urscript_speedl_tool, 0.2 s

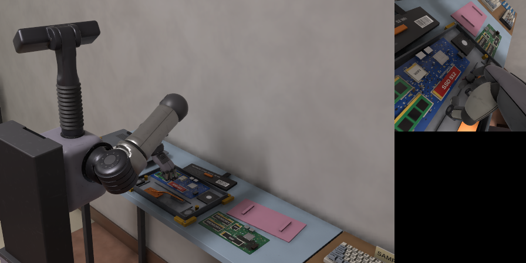R -84 939 1581, 0 96 27, 70 19 -69, 10, tips 14 23 91, 15 55 91, 5 36 62, -8 34 55. Base. Camera 991, 1 43 90, 100 -3 0

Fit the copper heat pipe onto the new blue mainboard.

speedl(in_tool([-0.055, 0.062, -0.022, 0.00, 0.15, 1.35]), a=5)
rq_move(224)
set_thumb([0.000, 0.000, 0.000])
set_index([0.000, 0.000, 0.000])
set_middle([0.000, 0.000, 0.000])
set_ring([0.000, 0.000, 0.000])
set_base([0.000, 0.000, 0.00])
